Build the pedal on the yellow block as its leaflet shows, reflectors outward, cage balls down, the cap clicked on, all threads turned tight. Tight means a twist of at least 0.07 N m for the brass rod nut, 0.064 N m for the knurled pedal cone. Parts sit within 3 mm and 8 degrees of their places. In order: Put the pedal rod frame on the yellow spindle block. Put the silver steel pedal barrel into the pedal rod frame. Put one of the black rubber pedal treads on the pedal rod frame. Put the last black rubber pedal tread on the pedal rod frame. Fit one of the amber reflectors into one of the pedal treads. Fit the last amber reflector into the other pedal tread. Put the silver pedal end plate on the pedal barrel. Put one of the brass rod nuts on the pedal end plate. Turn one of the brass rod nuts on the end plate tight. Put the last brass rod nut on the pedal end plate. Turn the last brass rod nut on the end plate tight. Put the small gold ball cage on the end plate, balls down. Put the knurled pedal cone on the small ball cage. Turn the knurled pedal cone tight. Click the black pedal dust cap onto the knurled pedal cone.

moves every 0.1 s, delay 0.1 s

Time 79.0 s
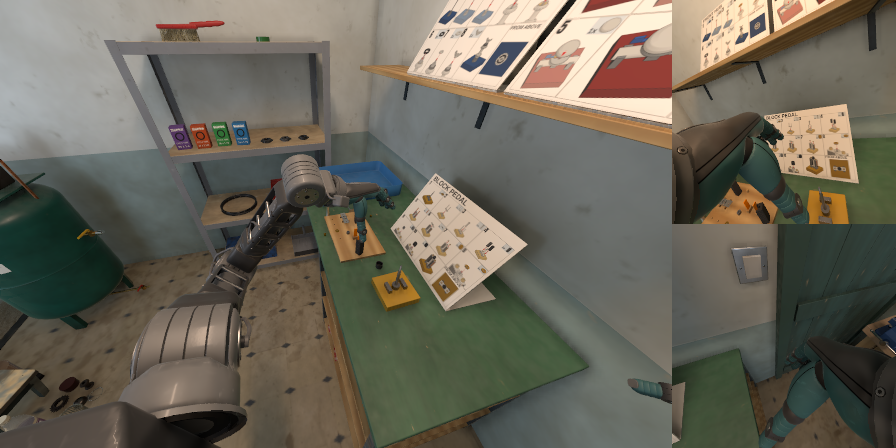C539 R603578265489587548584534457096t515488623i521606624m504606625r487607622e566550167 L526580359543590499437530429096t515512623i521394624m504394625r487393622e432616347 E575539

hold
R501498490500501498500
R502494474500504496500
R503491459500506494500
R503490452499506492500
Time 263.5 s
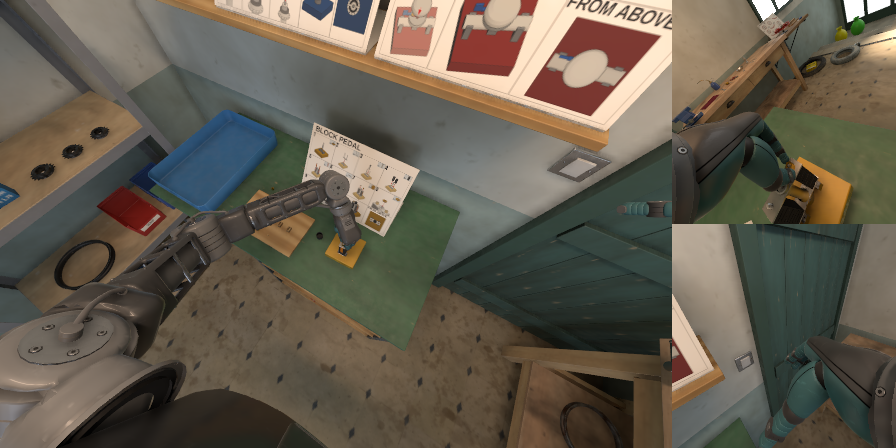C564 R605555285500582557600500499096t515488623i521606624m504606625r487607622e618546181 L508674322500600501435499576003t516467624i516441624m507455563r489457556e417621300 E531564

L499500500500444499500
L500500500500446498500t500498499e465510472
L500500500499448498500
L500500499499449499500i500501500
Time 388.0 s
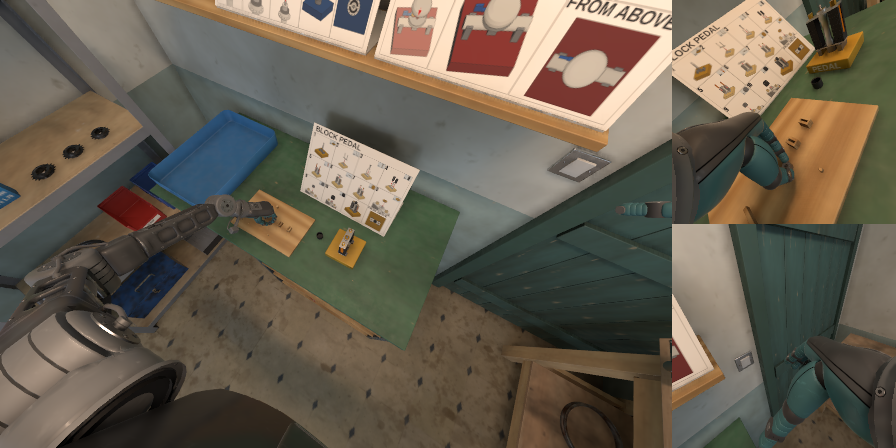C564 R605556285501582557600500499096t515488623i521606624m504606625r487607622e618546181 L433699355500600500413500451002t515465624i516440625m507456567r490459558e372608277 E531564

L538467486499515500500
L549472483499518500500
L552476482500519500500m500499499r500498499
L553478481500519500500
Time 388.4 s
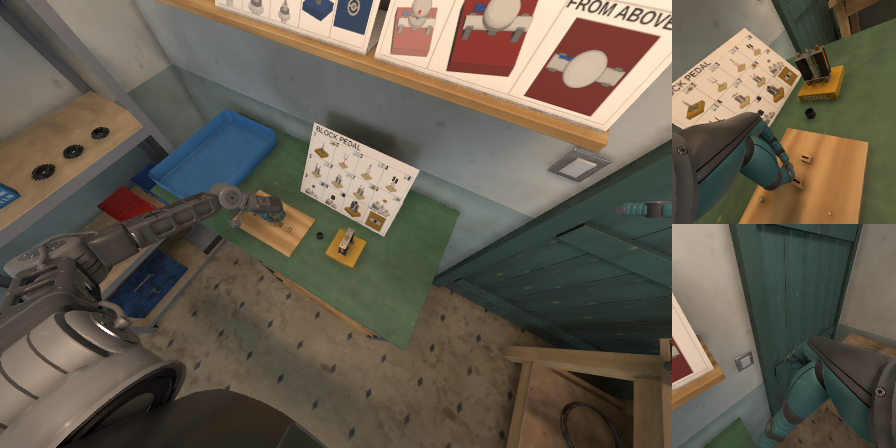C564 R605556285501582557600500499096t515488623i521606624m504606625r487607622e618546181 L447685350500600500405500469002t516465624i516440625m507456564r490458556e371603281 E531564

L553478481499520500500
L553478482499520500500
L553478482500520500500
L553478481500520500500
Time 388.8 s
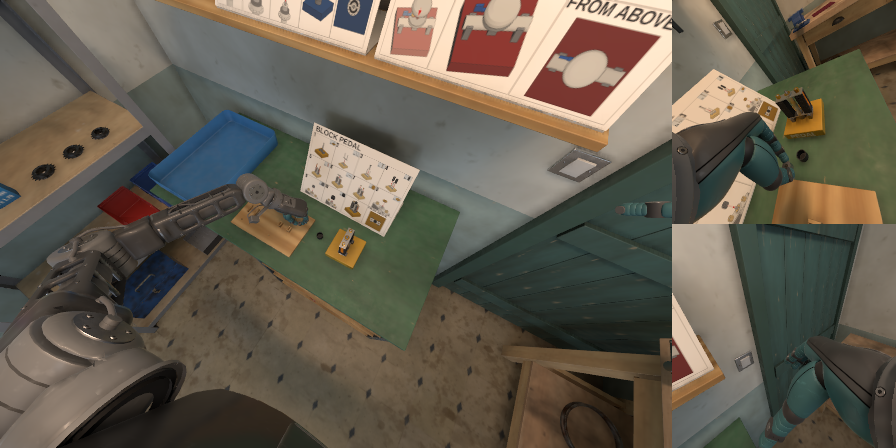C564 R605556285501582557600500499096t515488623i521606624m504606625r487607622e618546181 L473674340499600500400499502003t516465624i516440625m507455563r490456555e384612289 E531564

L553478481500519500500
L553478482500519500500
L551480482499519500500
L546488484499517499500
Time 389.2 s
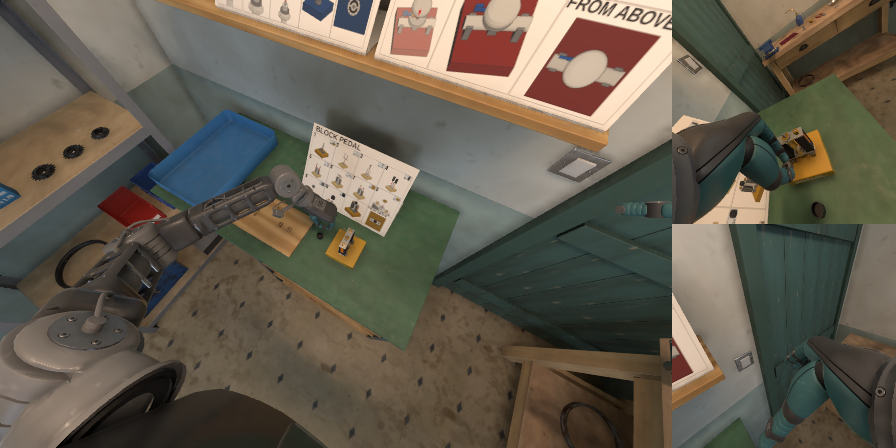C564 R605556285501582557600500499096t515488623i521606624m504606625r487607622e618546181 L494666333499600501404499528003t516465624i516440625m507455563r490456555e397616295 E531564

L538498487500514499500
L523511491500509500500
L509519496500504500500
L501515499
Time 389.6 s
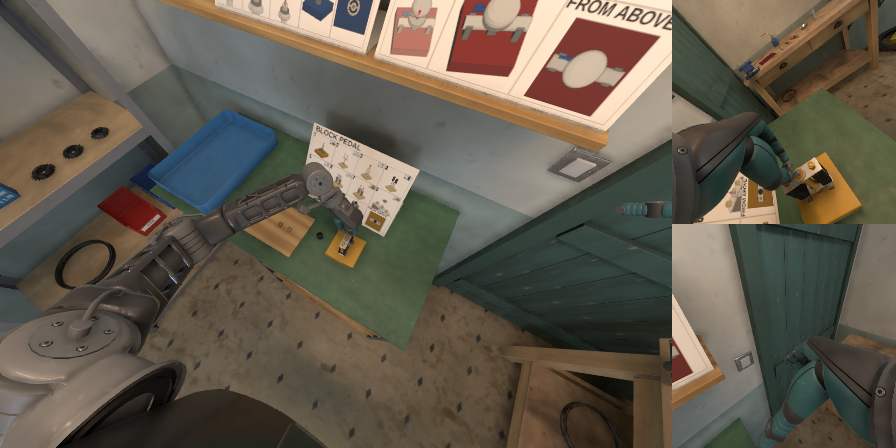C564 R605556285501582557600500499096t515488623i521606624m504606625r487607622e618546181 L510665327500600500412500547003t516465624i516440625m507455563r490456555e412620300 E531564

hold
hold
hold
hold
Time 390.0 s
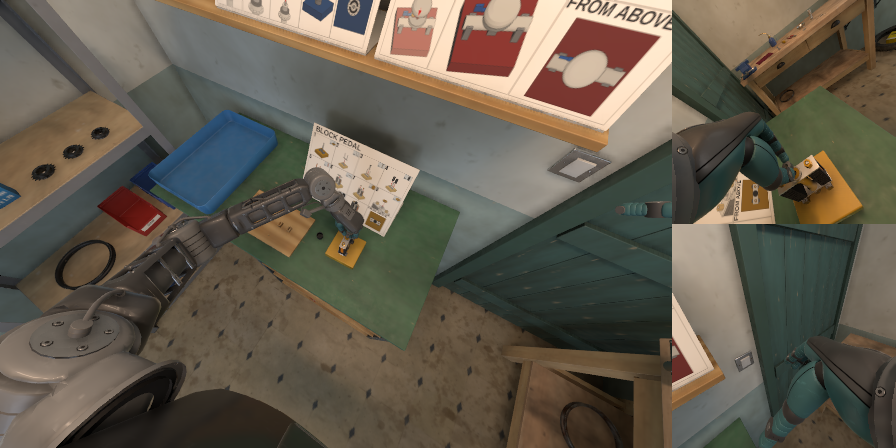C564 R605556285501582557600500499096t515488623i521606624m504606625r487607622e618546181 L510669327500600500412500548003t516465624i516440625m507455563r490456555e413621299 E531564

L500501501
L499504501501500500500
L498505501t500492497
L498505501501499500500
L499505501501499500500
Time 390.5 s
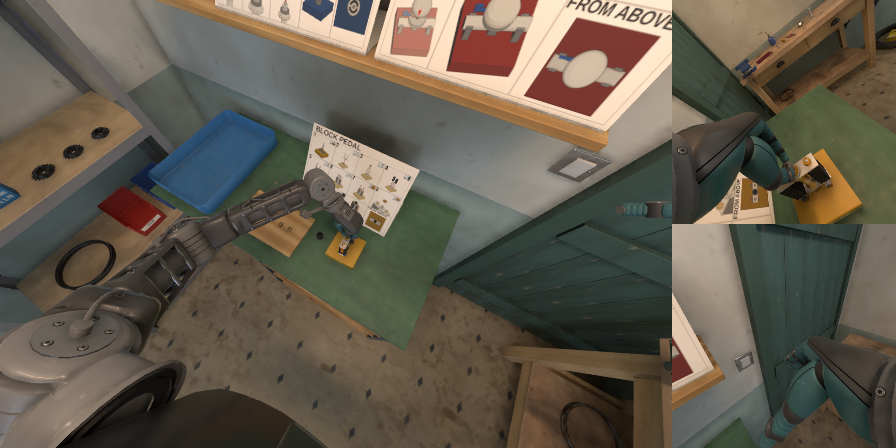C564 R605556285501582557600500499096t515488623i521606624m504606625r487607622e618546181 L510670327500600501412499548003t516465624i516440625m507455563r490456555e413621299 E531564

L500505500
hold
hold
hold
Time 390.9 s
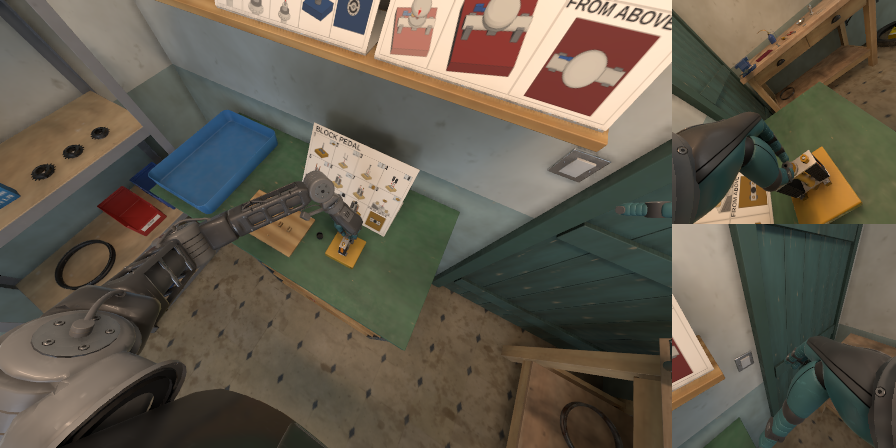C564 R605556285501582557600500499096t515488623i521606624m504606625r487607622e618546181 L510672328500600502412499547002t515464623i515439625m507455563r490456555e413622298 E531564

L501501501499519500500
L502501501499538500500
L502500501499545500500
L501500499499546501500
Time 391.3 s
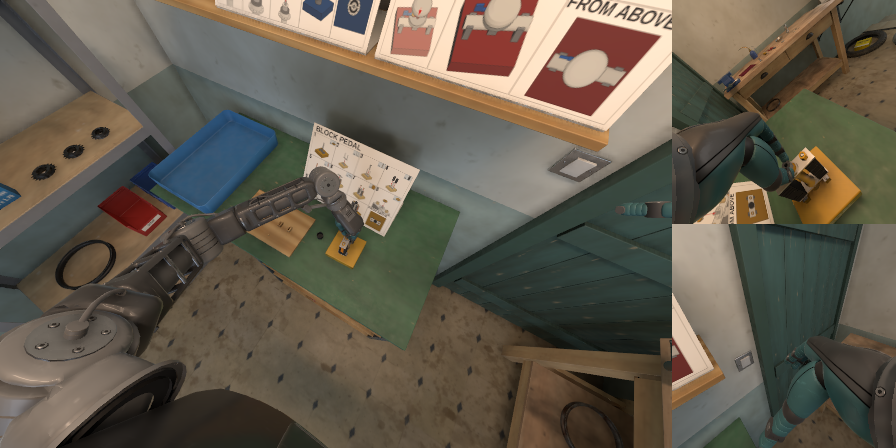C564 R605556285501582557600500499096t515488623i521606624m504606625r487607622e618546181 L510672328501600501434500576003t516465623i516439625m507455563r490456555e424619303 E531564

L501500499499546501500
L501500499500543501500
L500500499500527500500
L500500499500510500500
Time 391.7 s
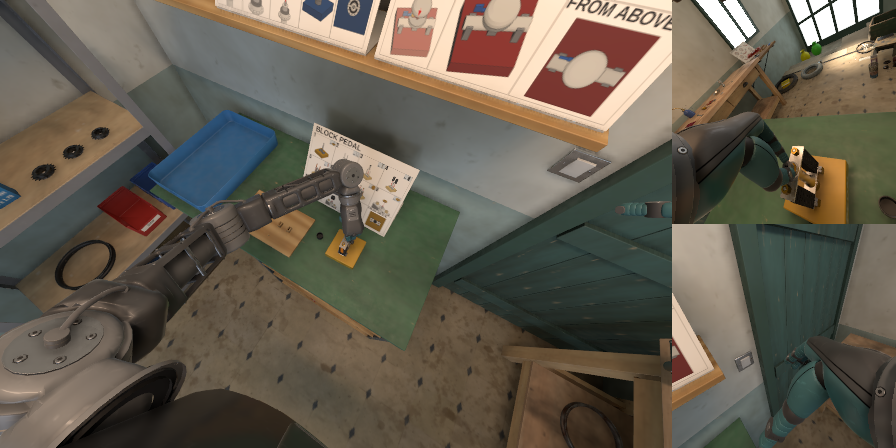C564 R605556285501582557600500499096t515488623i521606624m504606625r487607622e618546181 L510672328500600500487500599003t516465624i516440625m507455563r490456555e436615307 E531564

Lt498492498
Lt498494499i501507498
hold
Lt499494498i501505498
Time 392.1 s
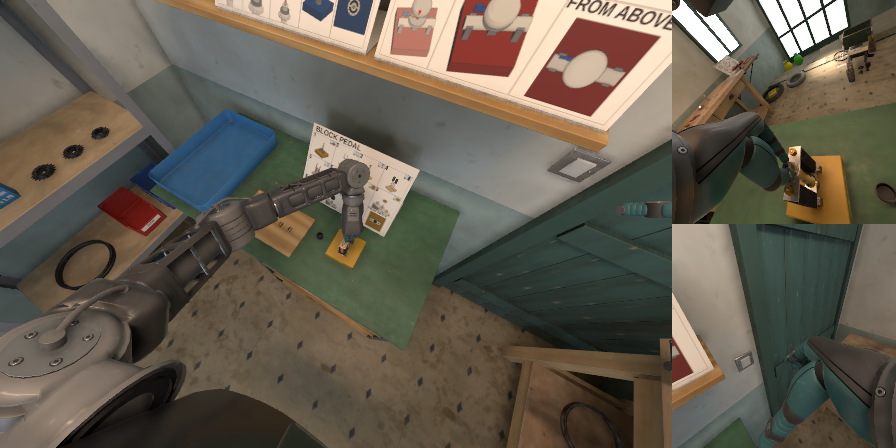C564 R605556285501582557600500499096t515488623i521606624m504606625r487607622e618546181 L510672328501600500496500600003t516465624i516440625m507455563r490456555e438614308 E531564

Lt499497499i501502499m500500501r500501502
L501501499m500501503r500502503
Li500503499
Lm499501503r500501502
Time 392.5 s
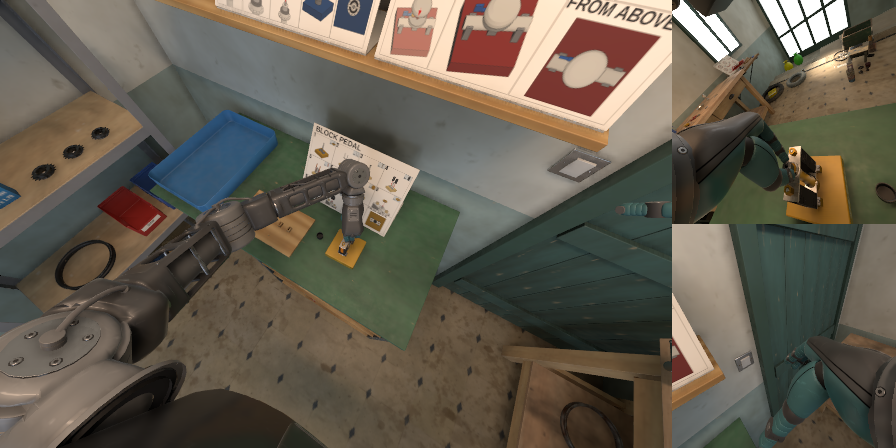C564 R605556285500582557600500499096t515488623i521606624m504606625r487607622e618546181 L511672328500600500496500600004t516466624i516440625m507455564r490458557e438614308 E531564

hold
Lt499495499r500500501
Lt499498500i500502500
Lt500499500i500499500m501500499r500500499
L500501499500487500500t500502500i500498500r500500499
L500501499500464500500i500498500
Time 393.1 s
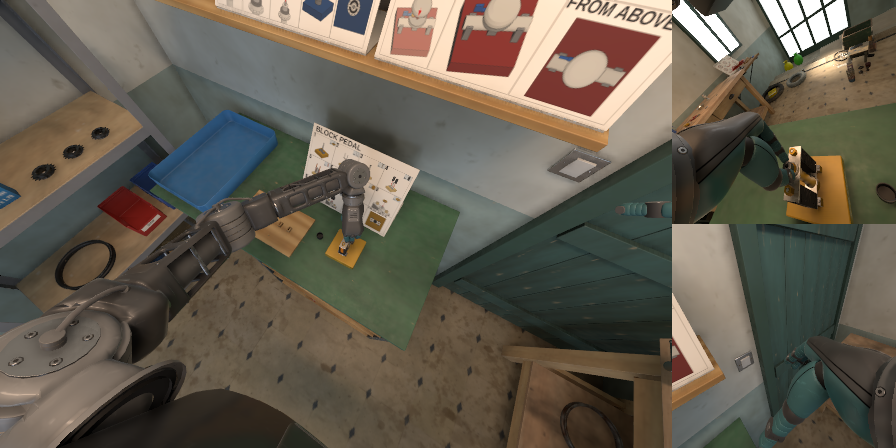C564 R605556285501582557600500499096t515488623i521606624m504606625r487607622e618546181 L511672327500600500493500600004t515467625i516439625m507456566r490459559e437615307 E531564

L499501500500449500500i500499500e455514488
L499501501500444500500
L500500501500443499500
L499499500500443499500t500501500m499500502r500501502
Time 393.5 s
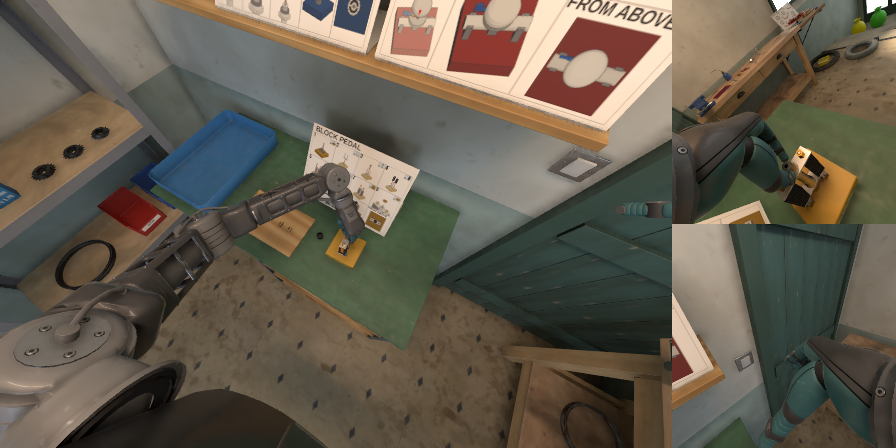C564 R605556285500582557600500499096t515488623i521606624m504606625r487607622e618546181 L511672328499600500427499569007t515469625i516438625m507456566r490459558e417621300 E531564

L499499500500445499500t500502500i499499501r500501504
L501499500500447499500r500501505e475518468
L501499500500448499500i500499500m500500502r500500504e488524463
L500500499500449499500m500500502r500500503
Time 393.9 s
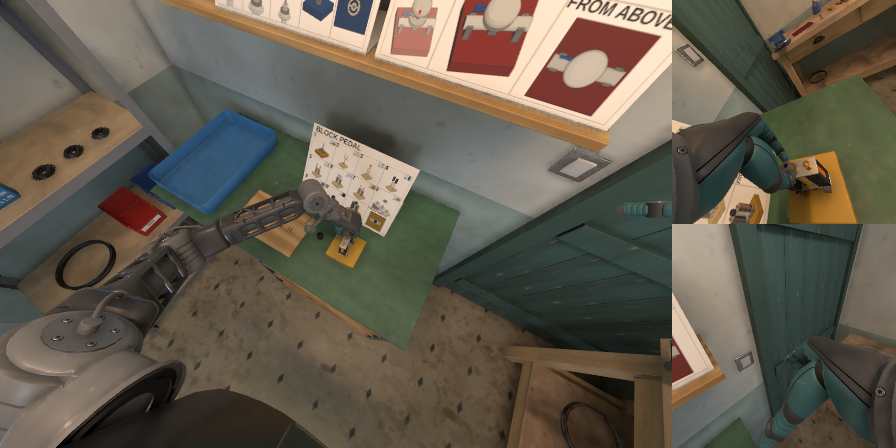C564 R605556285500582557600500499096t515488623i521606624m504606625r487607622e618546181 L510672328499600499400499494009t515471625i515436626m506457568r490460563e406628288 E531564

L500499501501454499500i500499500m500500502r500500502
L500499502501471500500m500500502
Lm500500502r500500501
Lm500500502
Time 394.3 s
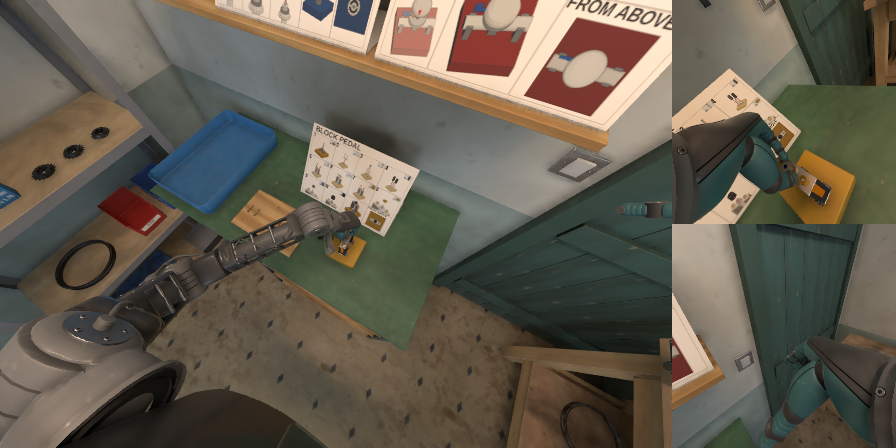C564 R605556285501582557600500499096t515488623i521606624m504606625r487607622e618546181 L510672328500600499417500444010t515471624i515435626m506457570r490460565e407634279 E531564

L500500500501500500500m500500502
Lm500500502
L500500500m500500502
hold
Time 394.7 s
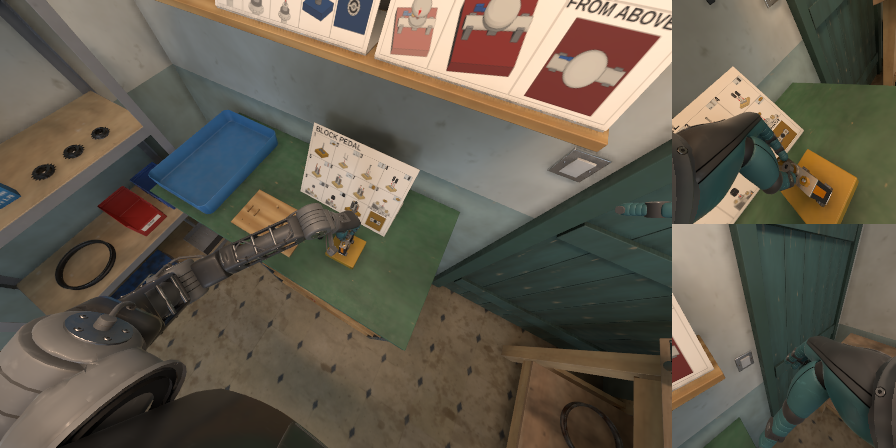C564 R605556285501582557600500499096t515488623i521606624m504606625r487607622e618546181 L510672328500600500417500444010t515471624i515435626m506457573r490460566e407634279 E531564

Lm500499501
hold
L500500501
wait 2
Lt500499500i500502500
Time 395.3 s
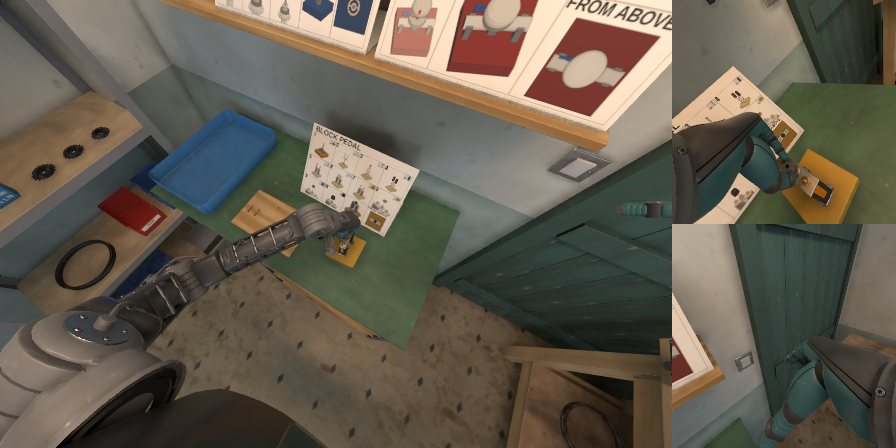C564 R605556285501582557600500499096t515488623i521606624m504606625r487607622e618546181 L510672328500600500417500444010t515471624i515435626m507456574r490460566e407634279 E531564

Lt500497499i500504499
L500501499500501501500t501492498i501508498m500500498r500500498
Lt500498500i500502500m500500501r499500500
L500500500500504500500t500496499i500504499m500500499r500500499
L500500500500523500500t500492498i501508498m500500497r500500497
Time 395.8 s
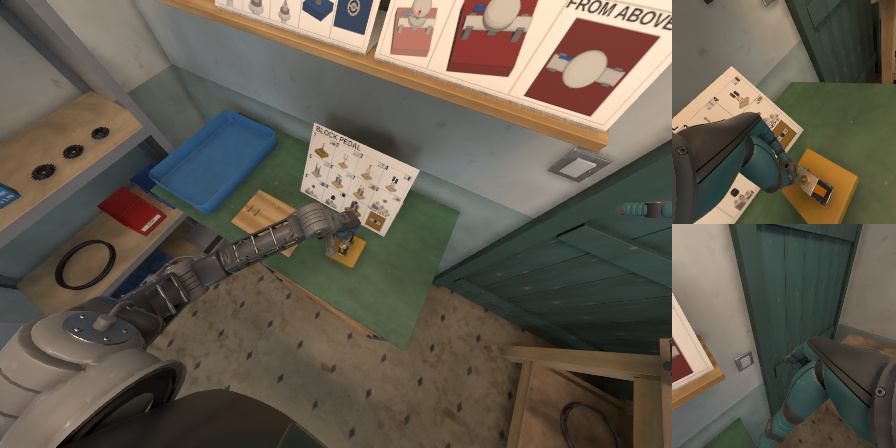C564 R605556285501582557600500499096t515488623i521606624m504606625r487607622e618546181 L510672328500600500416500446005t515467624i516440625m507456574r490460565e407633280 E531564

L500501500500542500500t501491497i502510497e493479530
L499500501499550500500t501491498m500500497r500500497
L500500500499551500500i501510497m500500497r500500497e512483530
L500500501500553500500i501510497m500500497
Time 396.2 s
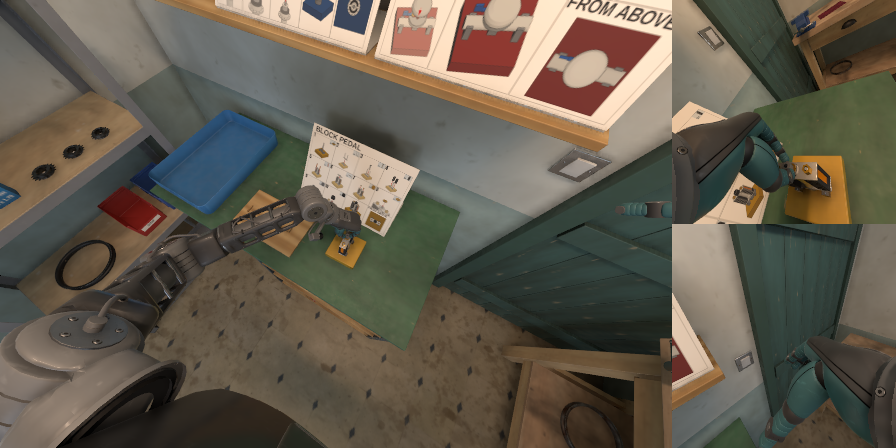C564 R605556285501582557600500499096t515488623i521606624m504606625r487607622e618546181 L510672328499600500401499512002t516466624i516441625m507456569r490460561e408625293 E531564

L500500500499555500500i501509497m500500497r500499497
L500500500499557500500t500493498i502508497m500500497r500499497
L500499500499557500500t499495498i501507498m500500497
L500499500499557500500i501506498m500500497r500499498
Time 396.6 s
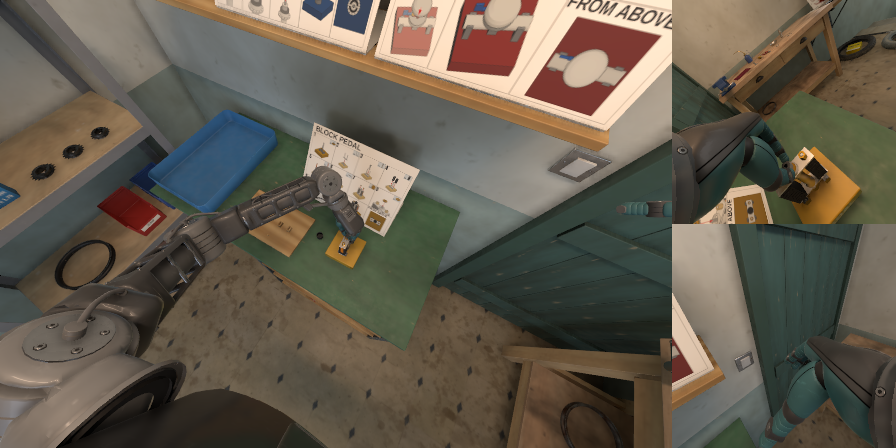C564 R605556285501582557600500499096t515488623i521606624m504606625r487607622e618546182 L510672328500600500442500582003t516466624i516441625m507456565r490459557e424619303 E531564

L500500500500557500500t500494498i501507498m500499498
L500499500500540501500t500493498i501508497r500499499
L500499500500517501500t500491498i501510497
Lm500500499
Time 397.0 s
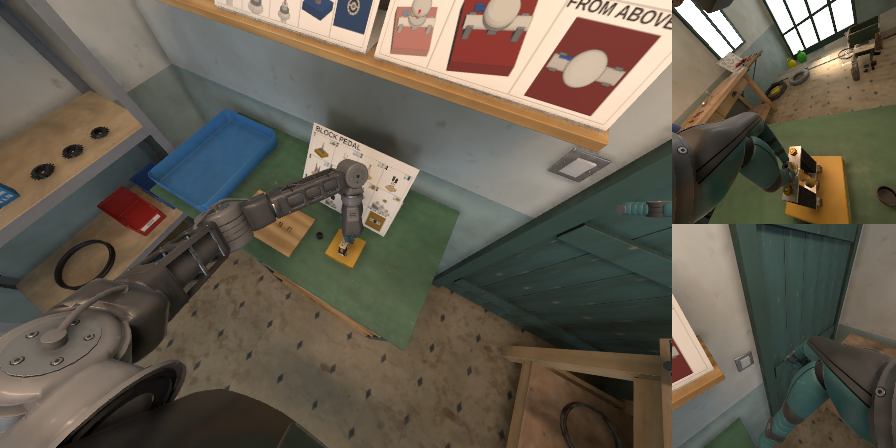C564 R605556285501582557600500499096t515488623i521606624m504606625r487607622e618546182 L510672327500600500495500600003t516466624i516441625m507455563r490457556e438614308 E531564

L500499500500501501500r500499500
Li502509497
Lt500494498i501507498
Lt500497499i501503499
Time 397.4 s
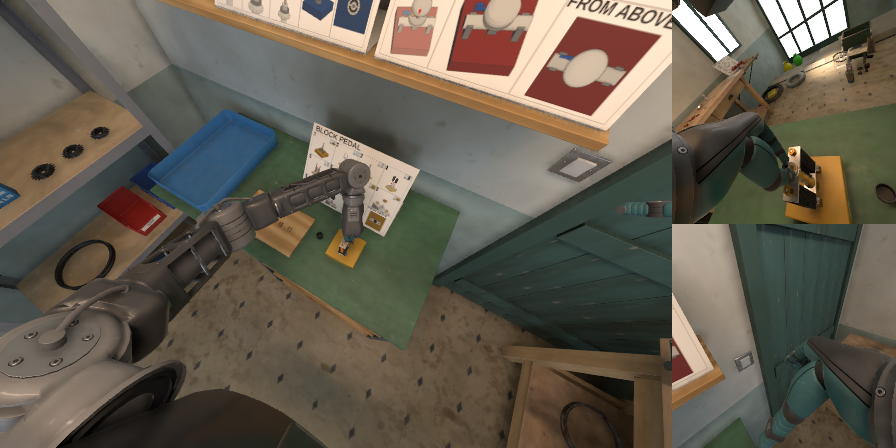C564 R605556285501582557600500499096t515488623i521606624m504606625r487607622e618546181 L510672327500600500496500600003t516466624i516441625m507455563r490457556e439614308 E531564

L501499500500499500500t500501500i500499500r500501500
L502500500500483500500t500502500i499497500
L501500500500460499500t500503500
L498501500500447500500
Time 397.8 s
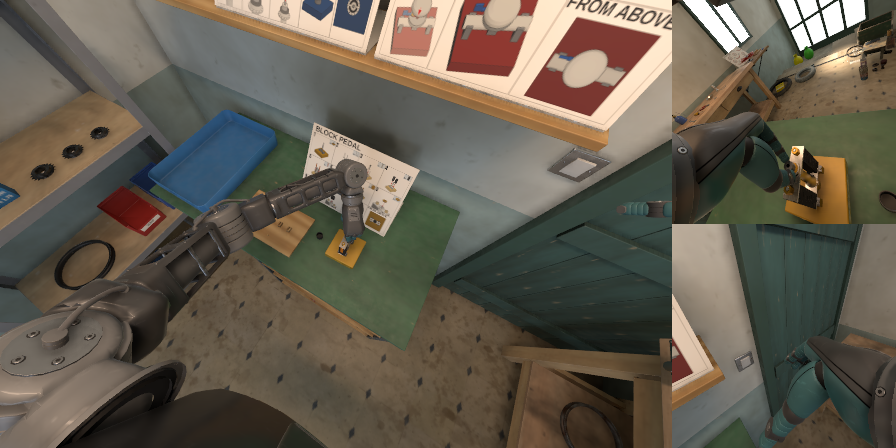C564 R605555285501582557600500499096t515488623i521606624m504606625r487607622e618546181 L511672328500600500478500597006t516468624i515439625m507455562r490457556e437615307 E531564

L498501500500444500500i500499500
L500500500501443499500i500499500m500502503r500501504
L500500500501443499500i500499500m500501507r500502506
L500500499500445499500i500499500m500501505r500502506e465513472
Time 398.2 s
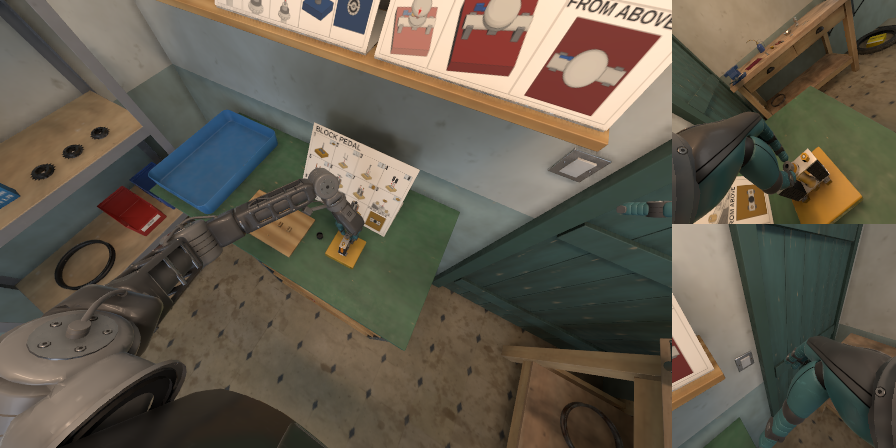C564 R605556285500582557600500499096t515488623i521606624m504606625r487607622e618546181 L510672328499600500408499539008t516470624i515437625m507457566r490459560e412623297 E531564

L501500500500446499500m500500503r500501505e479521464
L500500500501446499500t500501500m499500502r500500504
L500500500501446499500e500526460
L500499501501458499500m500500502
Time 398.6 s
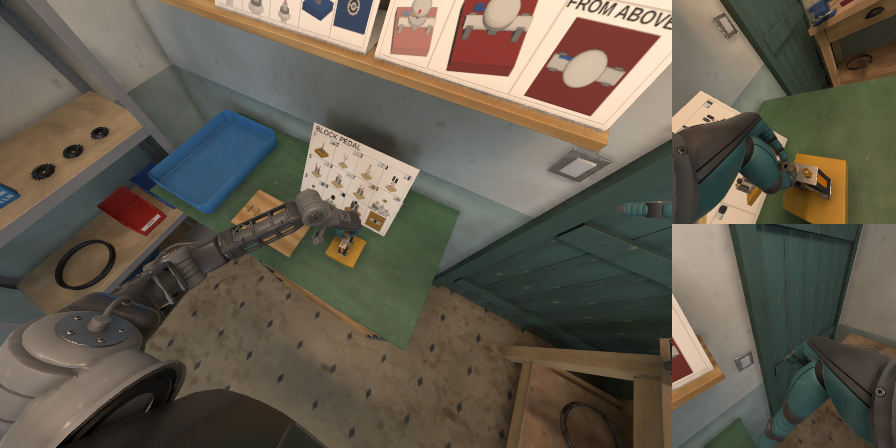C564 R605556285500582557600500499096t515488623i521606624m504606625r487607622e618546181 L510672328499600500405499469009t516470624i515436625m506457569r490460565e407629286 E531564

L501500500501479499500m500500502r500500501
L500500501501494500500m500500502
Lm500500502
Lm500500502
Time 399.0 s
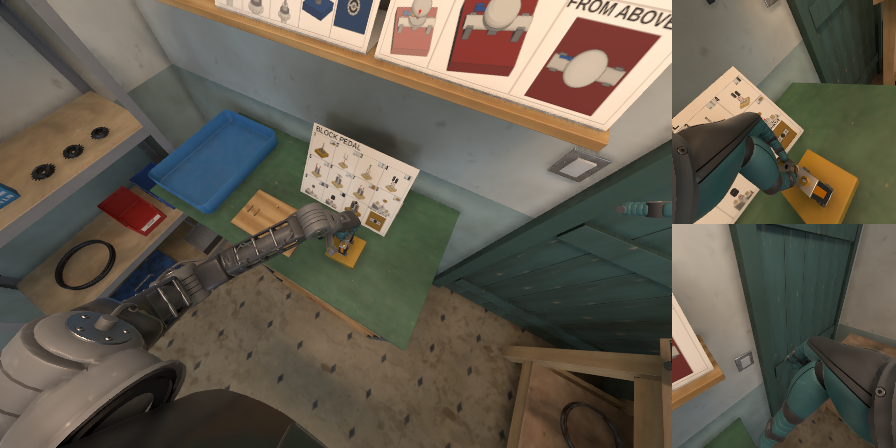C564 R605556285500582557600500499096t515488623i521606624m504606625r487607622e618546181 L510672328500600500418500443009t516470624i515436625m506457572r490460566e409635277 E531564

Lm500500502
hold
L500500499m500499502
L501500499m500499501
hold
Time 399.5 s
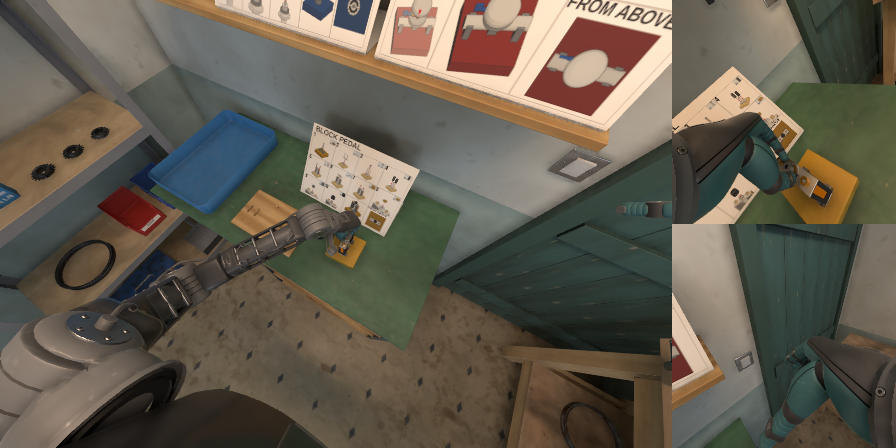C564 R605556285501582557600500499096t515488623i521606624m504606625r487607622e618546181 L511672328500600500417500444009t516470624i515436625m507456574r490460566e409635277 E531564

hold
hold
L499500501t500499500i500502500
L498500501t500494499i501506499m500500499r500500499
L498501501500501500500t500499500i500501500m499500500r500501500
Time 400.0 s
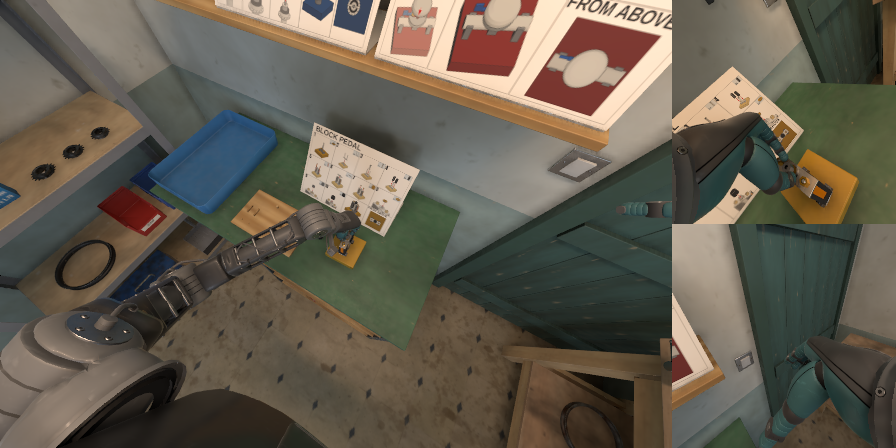C564 R605556285501582557600500499096t515488623i521606624m504606625r487607622e618546181 L510672328500600500417500444007t516469624i516438625m507456574r490460566e409635277 E531564

L499501500500505500500t500495499i500504499m500500499r500500499
L500500500500522501500t500492498i501508498m500500497r500500497
L500500500500542501500t500491497i501509497
L500500501500551500500t501491498i502509497m500500497r500500497e500476536
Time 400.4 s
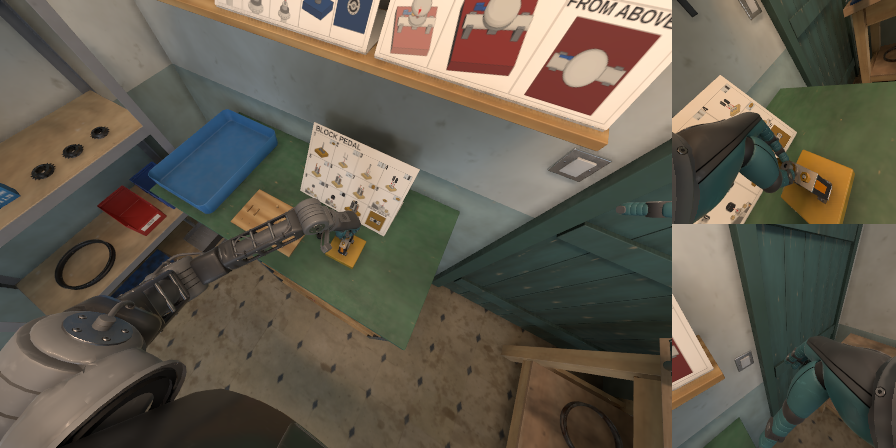C564 R605556285501582557600500499096t515488623i521606624m504606625r487607622e618546181 L510673328499600501404499474003t516466623i516440625m506456571r490460563e406630285 E531564

L500500500499553500500m500500497r500500497
L500499500499555500500i501509497m500500497
L500499500499556500500m500500497r500499497
L500500500499556500500i501510497m500500497r500499497
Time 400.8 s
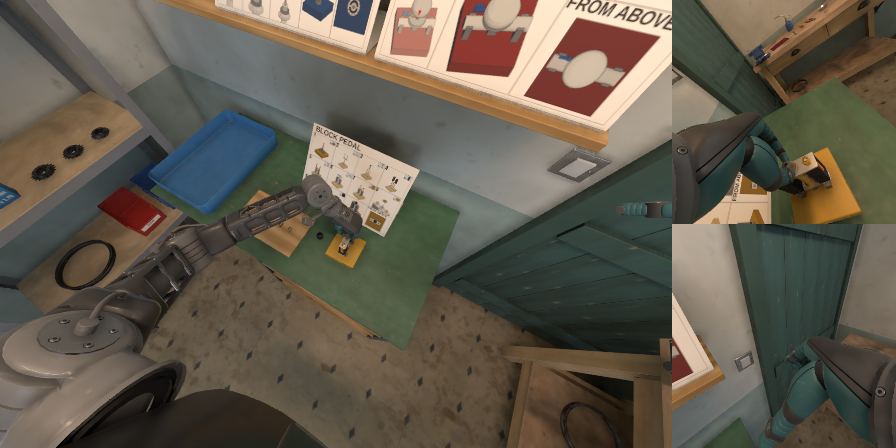C564 R605556285501582557600500499096t515488623i521606624m504606625r487607622e618546181 L510673328500600501415499552002t516465624i516440625m506456568r490459560e415623298 E531564

L500499500499557500500
L500499499499557501500m500500497r500499498
L500499499500556501500
L500499500500538501500
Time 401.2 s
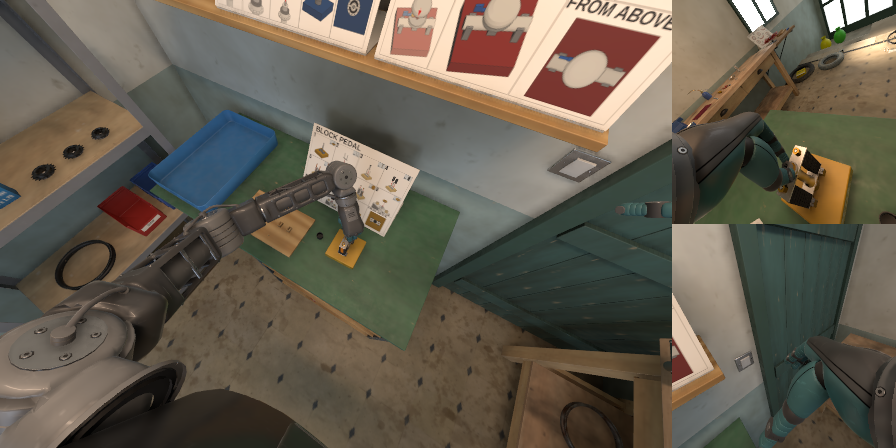C564 R605556285501582557600500499096t515488623i521606624m504606625r487607622e618546181 L510672327500600500483500599003t516466624i516441625m507456564r490458557e435616306 E531564

L500499500500515501500i501508497m500499498r500499499
Lt499493498i501507498
hold
hold
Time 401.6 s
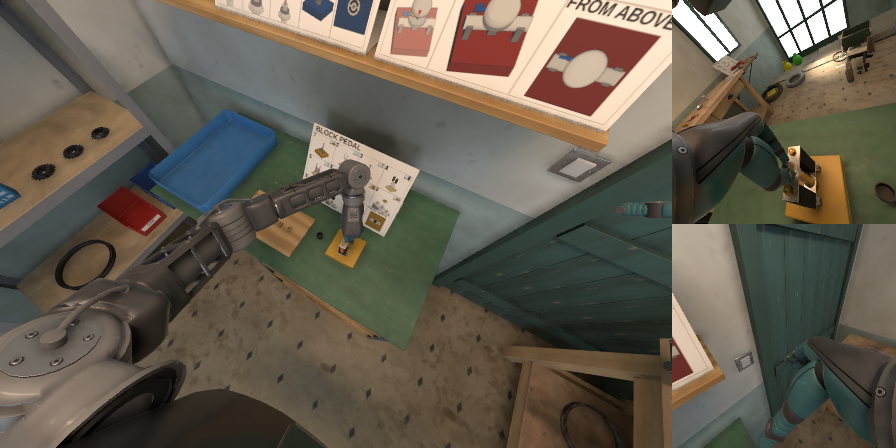C564 R605556285501582557600500499096t515488623i521606624m504606625r487607622e618546181 L510672328500600500496500600003t516466624i516440625m507455563r490457556e439614307 E531564

Lt500494498i501507498
Li501506498
L500499500t500495498
Lm500500501
Lt500493498i501507498
Lt500491497i501509497
hold
Lt500494498i501505498
Lt500499500i500501500
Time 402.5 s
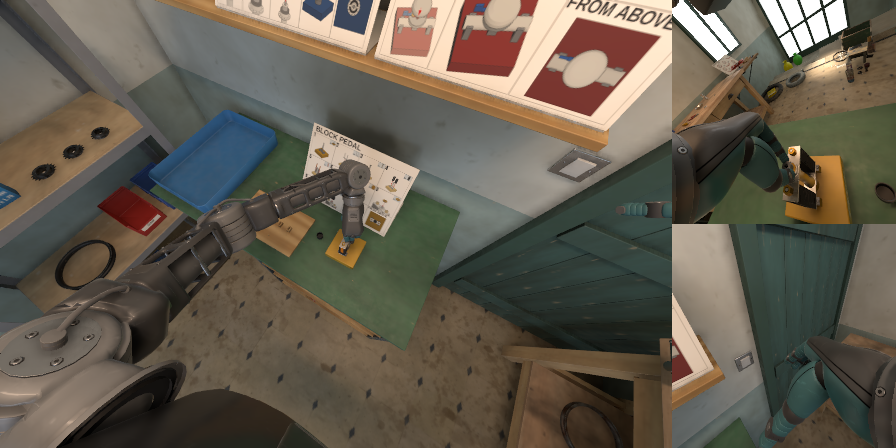C564 R605556285501582557600500499096t515488623i521606624m504606625r487607622e618546181 L510672327500600500496500600003t516466624i516440625m507455563r490457556e439614307 E531564

L500499500500491500500t500502500i500498500
L500499500500469500500t500503500i500498500
L499500500500451500500t500502500
L498501500500445499500
